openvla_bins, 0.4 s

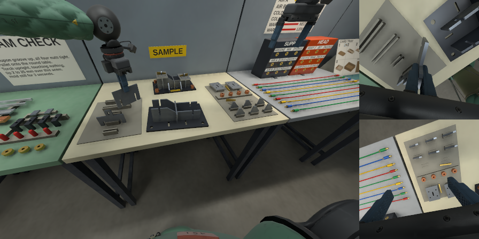R 436 -311 494, 0 74 67, -99 10 -12, 110. L -226 -129 497, 0 75 67, 73 46 -51, 6. Camera 389, 0 -74 -67

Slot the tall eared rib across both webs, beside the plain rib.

128 128 127 128 128 128 255 192 113 111 128 49 59 0
